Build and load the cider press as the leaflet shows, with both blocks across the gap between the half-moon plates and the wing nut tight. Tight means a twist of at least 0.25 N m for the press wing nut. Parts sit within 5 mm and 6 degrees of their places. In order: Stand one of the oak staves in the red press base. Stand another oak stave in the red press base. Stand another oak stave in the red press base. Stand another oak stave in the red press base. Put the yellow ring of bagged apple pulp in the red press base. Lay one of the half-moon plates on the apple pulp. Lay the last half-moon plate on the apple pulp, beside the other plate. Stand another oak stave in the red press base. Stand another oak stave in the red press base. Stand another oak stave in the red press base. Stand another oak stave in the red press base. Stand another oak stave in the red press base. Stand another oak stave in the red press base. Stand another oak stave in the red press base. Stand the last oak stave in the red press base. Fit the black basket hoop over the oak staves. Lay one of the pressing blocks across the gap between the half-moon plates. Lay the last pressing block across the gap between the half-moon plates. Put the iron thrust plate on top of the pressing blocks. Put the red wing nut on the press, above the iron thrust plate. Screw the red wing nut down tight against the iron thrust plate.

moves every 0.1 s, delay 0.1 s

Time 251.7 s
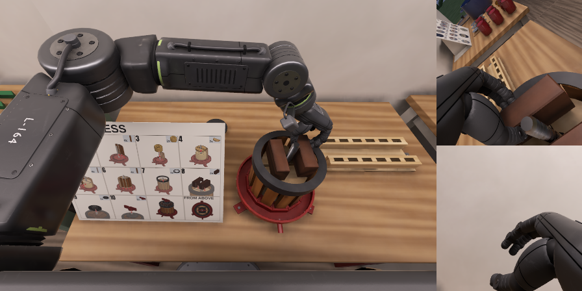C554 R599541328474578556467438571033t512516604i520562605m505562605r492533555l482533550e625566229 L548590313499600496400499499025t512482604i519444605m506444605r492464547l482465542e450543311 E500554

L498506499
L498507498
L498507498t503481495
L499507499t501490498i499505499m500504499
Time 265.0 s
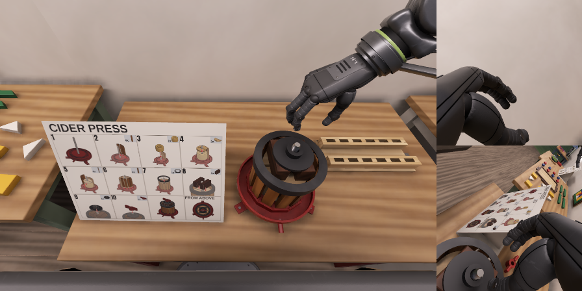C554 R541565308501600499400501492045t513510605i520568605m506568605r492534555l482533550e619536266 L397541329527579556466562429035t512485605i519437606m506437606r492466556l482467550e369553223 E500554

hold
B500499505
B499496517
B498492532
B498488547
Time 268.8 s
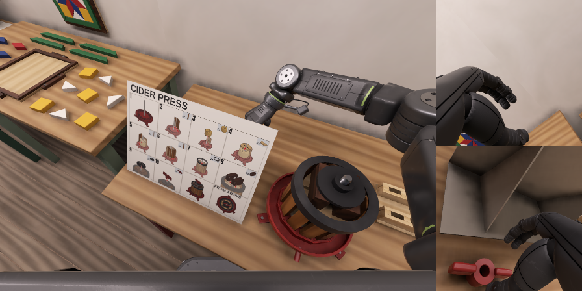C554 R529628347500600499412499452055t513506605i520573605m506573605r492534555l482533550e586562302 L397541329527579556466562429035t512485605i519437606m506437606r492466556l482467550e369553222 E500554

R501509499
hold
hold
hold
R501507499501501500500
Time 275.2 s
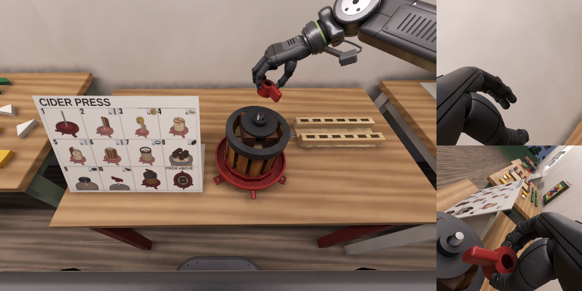C554 R529574347481598503402481500031t514516604i520560605m505560605r491536547l482535543e604540289 L397541329527579556466562429035t512485605i519437606m506437606r492466556l482467550e369553223 E500554

hold
R497497489500496497500
R494495478499492493500
R489493465499486489500
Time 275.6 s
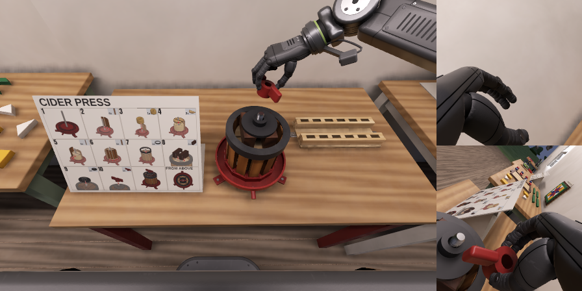C554 R528574344484599502401484496031t514516604i520560605m505560605r491536547l482535543e604539289 L397541329527579556466562429035t512485605i519437606m506437606r492466556l482467550e369553222 E500554

R487494459499483486500
R489499465500485487500t500522494m499489497
R492504475500490491500e494491503
R497505486
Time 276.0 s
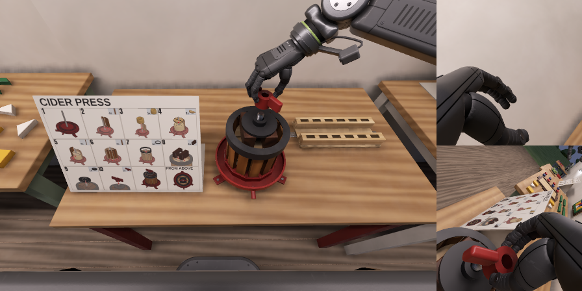C554 R524574333498600501402498480031t513517604i519560605m504560606r491536547l482535543e602536290 L397541329527579556466562429035t512485605i519437606m506437606r492466556l482467550e369553223 E500554

hold
hold
R501499498500499500500
hold
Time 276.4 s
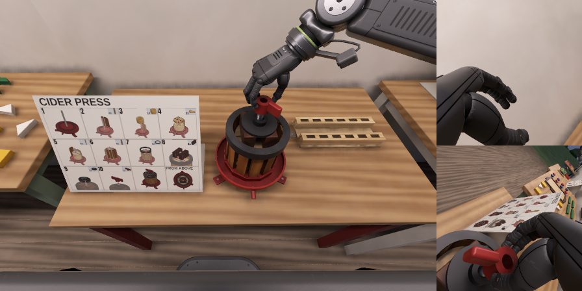C554 R524574332499600500402499479031t513517604i519560605m504560606r491536547l482535543e602535290 L397541329527579556466562429035t512485605i519437606m506437606r492466556l482467550e369553223 E500554

hold
hold
R501500498
R501500498501500501500
R501501498502499501500
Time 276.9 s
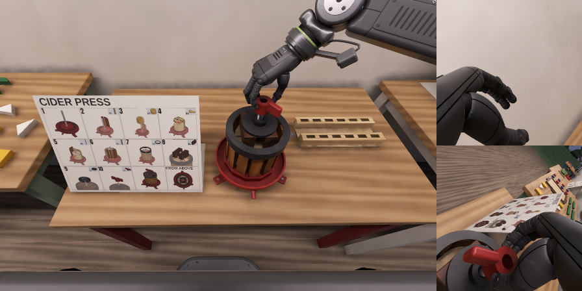C554 R524574331499600500402499478031t513517604i519560605m504560606r491536547l482535543e602535290 L397541329527579556466562429035t512485605i519437606m506437606r492466556l482467550e369553223 E500554

R501501498503499502500t500522494i500490498m501489496
R501502498503499502500
R502503498
R502504498
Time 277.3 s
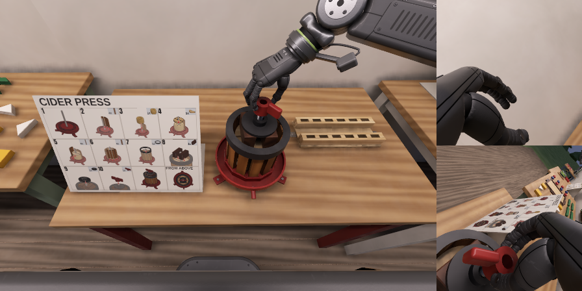C554 R524575331497600503403498477031t512517604i521559605m506561606r491536547l482535543e603536289 L397541329527579556466562429035t512485605i519437606m506437606r492466556l482467550e369553223 E500554

R501505498
R501505498501500500500
R500504498
R500503498
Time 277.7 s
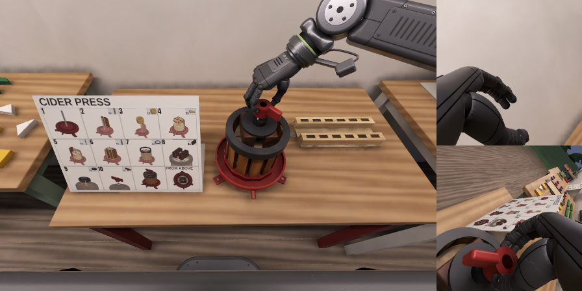C554 R524577331497600504403498477031t511516604i521559605m506561606r491536547l482535543e603537289 L397540329527579556466562429035t512485605i519437606m506437606r492466556l482467550e369553223 E500554

R500498499
hold
hold
Rt503522494i498491498
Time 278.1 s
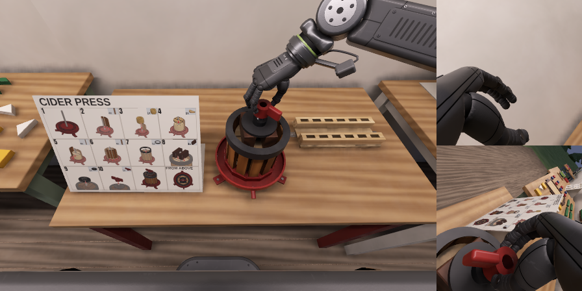C554 R524577331497600504403498477031t512516604i520559605m506560606r491536547l482535543e603537289 L397541329527579556466562429035t512485605i519437606m506437606r492466556l482467550e369553223 E500554

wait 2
R500499499500506501500
R500499499500513501500
R500499499500524500500
R500499499500533500500
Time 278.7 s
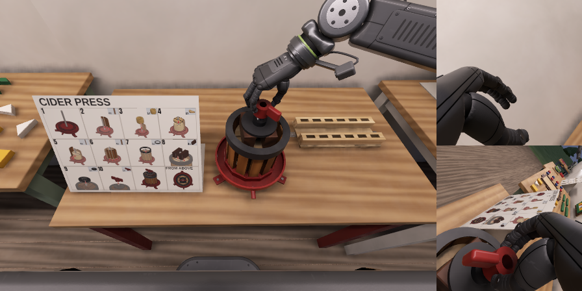C554 R524577331497600504401497489031t512516604i520559605m506561606r491536547l482535543e605536287 L397540329527579556466562429035t512485605i519437606m506437606r492466556l482467550e369553223 E500554

R500499499500541500500t504522494m499488496e512485482
R500499499500545501500
R500499499500548501500
R500499499500548501500e500475489
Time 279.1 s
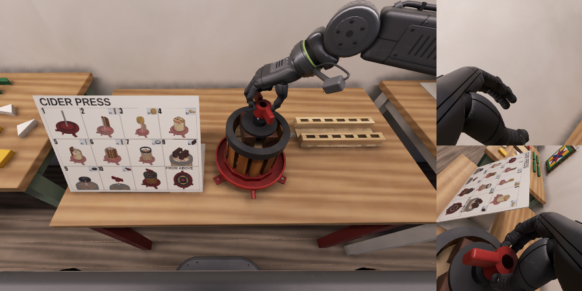C554 R524577332500600505407498537031t513517604i520559605m505561606r491536547l482535543e608531282 L397541329527579556466562429035t512485605i519437606m506437606r492466556l482467550e369553223 E500554

R500499499500546501500
R500500499500542501500t502517496i499493498m499491497
R500500499501533501500t501506499i500497499m500497499
R500499499501524500500t500499500i500501500m500501500
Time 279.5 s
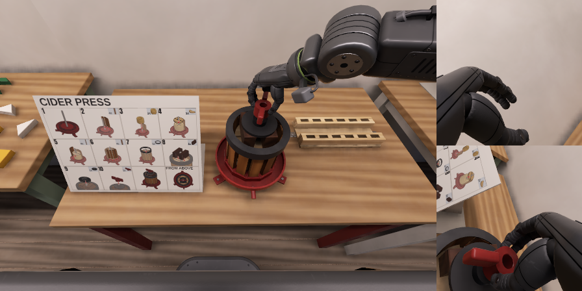C554 R524577332501600505435497576032t512516604i520560605m505561606r491536547l482535543e607524280 L397541329527579556466562429035t512485605i519437606m506437606r492466556l482467550e369553223 E500554

R500499499500514500500t501499500i500501500
Rt501498500i500502500m500501500
Rt501498500i500503500m500502500
R501500499t501495500i500506500m500506500r500499501l500500501
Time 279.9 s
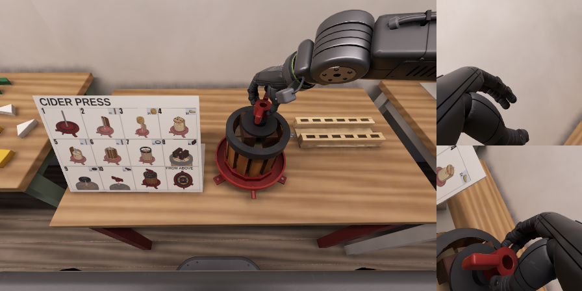C554 R524577332502600504445497584037t512513604i521562605m505563606r491536547l482535543e605523281 L397541329527579556466562429035t512485605i519437606m506437606r492466556l482467550e369553223 E500554

Rt500493500i500509500m500508499r500499504l501498502
Rt500495500r500499503l500499504
Rt500498500i499504500r501498503l500499503
R501498499r500498503
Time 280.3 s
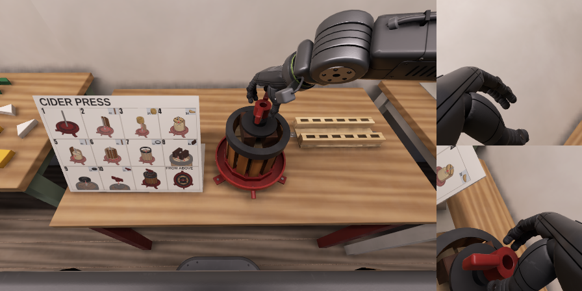C554 R524577332502600504445497584051t513508604i520571605m505571605r492534551l482533546e605523281 L397541329527579556466562429035t512485605i519437606m506437606r492466556l482467550e369553223 E500554

R501490499l500500503
R501481498r500500502e499490495
R503475497499500499500
R505475494496500498500r500500501l501500501
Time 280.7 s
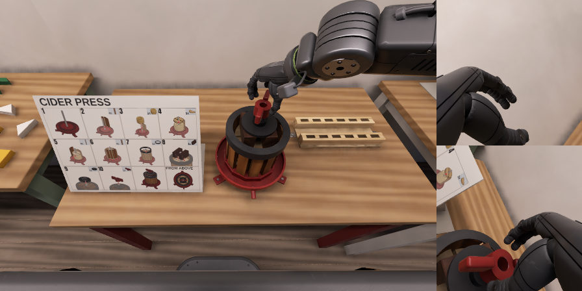C554 R524573331502600504445498584051t513508604i520571605m505571605r492533554l482533549e605521280 L397541329527579556466562429035t512485605i519437606m506437606r492466556l482467550e369553223 E500554

R511482488490500496500r500500501
R517491482485500493500
R519498481484500493500r500501501l500500501
R516501483486500494500
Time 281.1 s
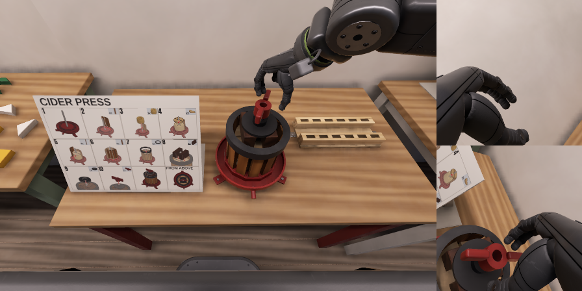C554 R528568327508599491446512583051t513508604i520571605m505571605r492533555l482533550e606519278 L397541329527579556466562429035t512485605i519437606m506437606r492466556l482467550e369553223 E500554

R511501488491500496500
hold
hold
hold
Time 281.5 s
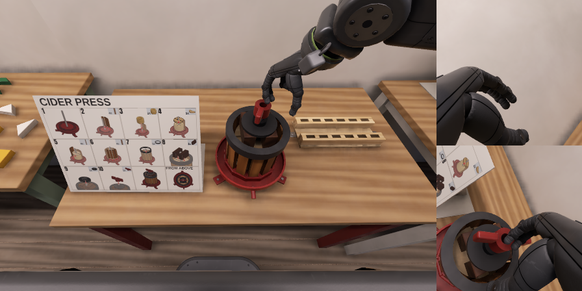C554 R531569324512598483446521582051t513508604i520571605m505571605r492534555l482533550e606519277 L397541329527579556466562429035t512485605i519437606m506437606r492466556l482467550e369553223 E500554

hold
Rt504502501i501503500
Rt524514500i501513498m500509502r500499504
Rt542534489i502533490m500530499r499508529l500498511
Rt541552474i502540481m499542492r495543545l494517533
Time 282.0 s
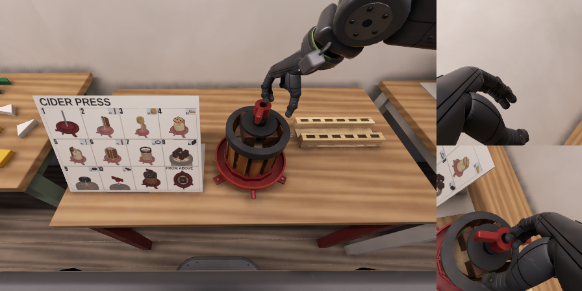C554 R531569324512598483446521582052t538521604i521587603m505584607r491532565l482532553e606519278 L397541329527579556466562429035t512485605i519437606m506437606r492466556l482467550e369553223 E500554

Rt517559463i501532480m498539484r494580525l486554531
Rt492548468m498535480r495573499l482565510
Rt486528481i500507493m497521484r498541485l489550488
Rt493509494i499500501m499506495r500511492l497520488
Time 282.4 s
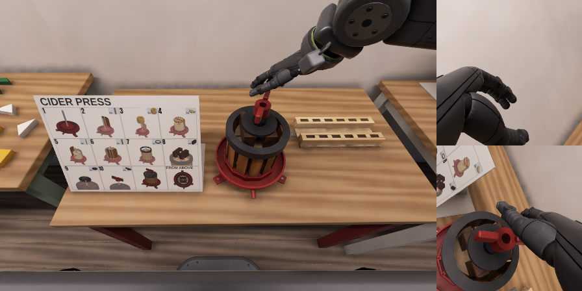C554 R531569324512598483446521582026t553584564i522619583m504626589r486614589l466595579e606519278 L397541330527579556466562429035t512485605i519437606m506437606r492466556l482467550e369553223 E500554

Rt497495505i495482516m499482512r500495503
Rt494482511i492454525m499442516r502464513l502486508
Rt484471510i493432518m501418488r504429497l509451509
Rt475464501i497446507m502435464r505431467l514436484
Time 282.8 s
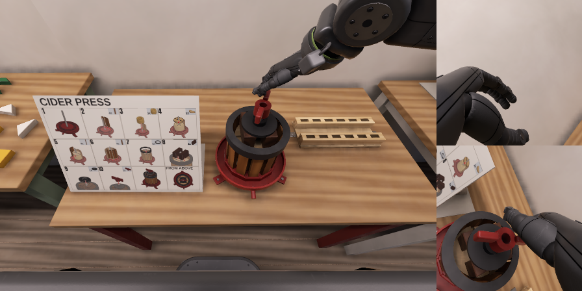C554 R531569324512598483446520582000t543569574i513575607m502566602r487574600l470579585e606519278 L397541329527579556466562429035t512485605i519437606m506437606r492466556l482467550e369553223 E500554

Rt476469494i500470499m503470464r504459459l511453466
Ri501489498r502489474l508483469
Rt493493497i500497499m500498494
Rt498498499i501496499m500500496r500500495l501500496
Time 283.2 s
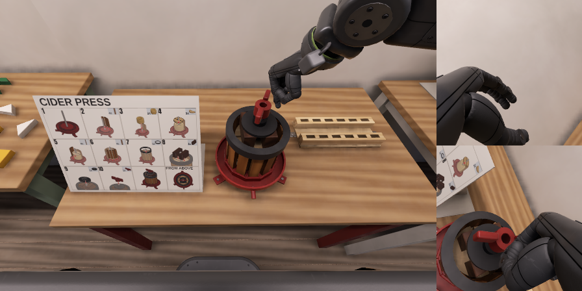C554 R531569324512598483446521582000t520539569i514544606m505536566r492533560l481532552e606519278 L397541329527579556466562429035t512485605i519437606m506437606r492466556l482467550e369553223 E500554

R501503499t499499499i501497499
R502508498
R502514497t498499499r500500499
R501518497
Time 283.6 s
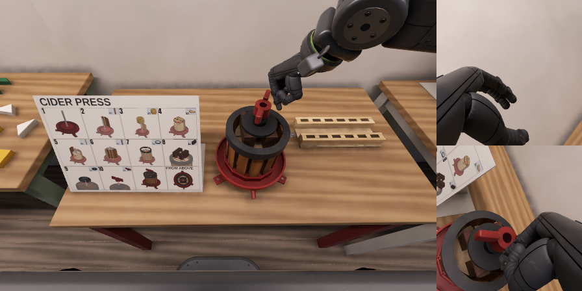C554 R531572323512598483446520582000t518538567i515541605m505536563r491534556l481532550e606520278 L397541329527579556466562429035t512485605i519437606m506437606r492466556l482467550e369553223 E500554

R496518495i500499500
R490514493e493498507
R483508493e487492510
R477503495
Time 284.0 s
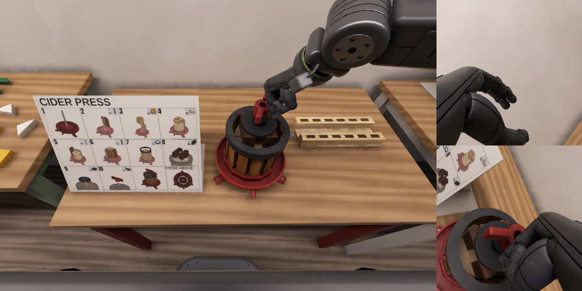C554 R528576322512598483446521582000t517538567i515540605m505536563r491533556l481532550e605520280 L397541329527579556466562429035t512485605i519437606m506437606r492466556l482467550e369553223 E500554

R472501501
R469500510
R472500521i499501500
R479500530
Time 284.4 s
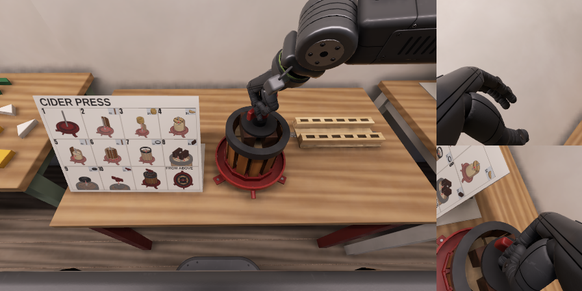C554 R519576325512598483446521582000t517537567i515538604m505536563r491533556l481532550e597517287 L397541329526579556466562429035t512485605i519437606m506437606r492466556l482467550e369553223 E500554

R491501535
R505501536e491506510
R518501532
R530500525i499503501
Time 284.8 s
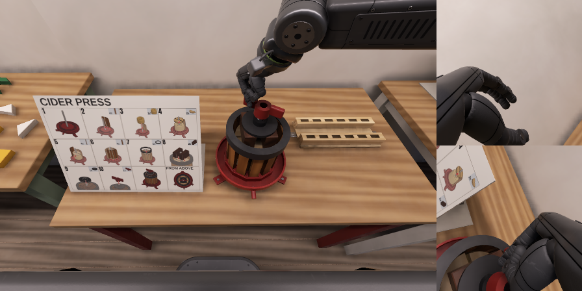C554 R518577336512598483446521582000t517537567i515538604m505536563r491533556l481532550e593519291 L397541329527579556466562429035t512485605i519437606m506437606r492466556l482467550e370553223 E500554

R537500513i499504501
R540500500
R537500486i499504501
R530500474
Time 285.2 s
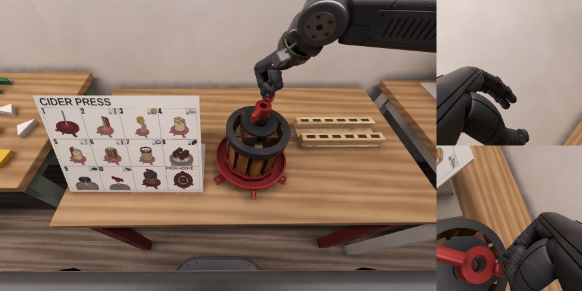C554 R531577337511598483446520582000t517537567i514540605m505536563r491533556l481532550e601522285 L397541329527579556466562429035t512485605i519437606m506437606r492466556l482467550e369553223 E500554

R519500465i499504501e522501476
R506500461
R492500462
R479501467
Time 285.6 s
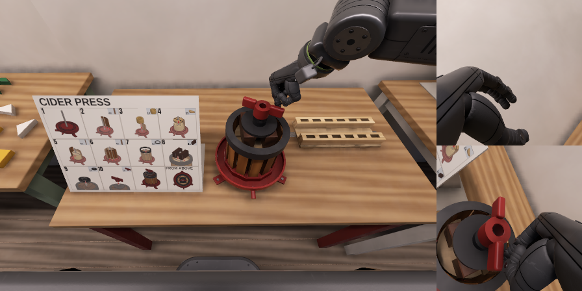C554 R533577327511598484446520582000t517537567i514542605m505536563r491533556l481532550e607522279 L397540329527579556466562429035t512485605i519437606m506437606r492466556l482467550e369553223 E500554

R469501477
R463501490i500502500
R462500504
R466500517e467490525
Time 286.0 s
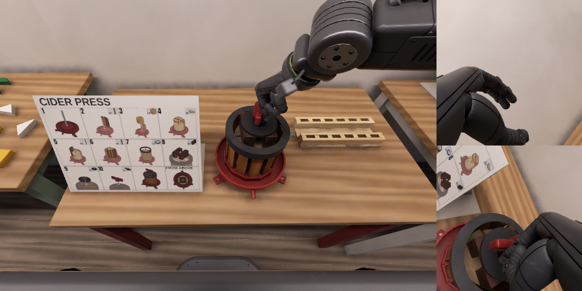C554 R522577323512598483446521582000t517537567i515540604m505536563r491533556l481532550e600519284 L397540329527579556466562429035t512485605i519437606m506437606r492466556l482467550e369553223 E500554

R475500527
R487501534
R502501536
R516501535
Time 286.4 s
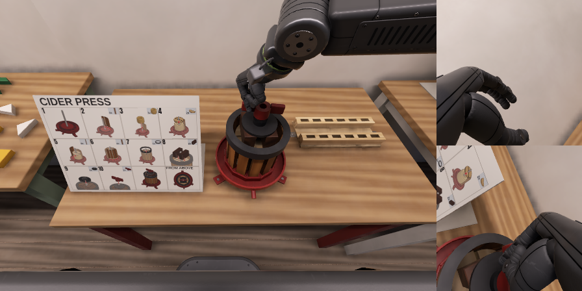C554 R517577333512598483446521582000t517537567i515539604m505536563r491533556l481532550e593518291 L397541329527579556466562429035t512485605i519437606m506437606r492466556l482467550e370553223 E500554

R527501527i499504501
R536500517
R539500503i499504501e524507483
R539500489i499504501
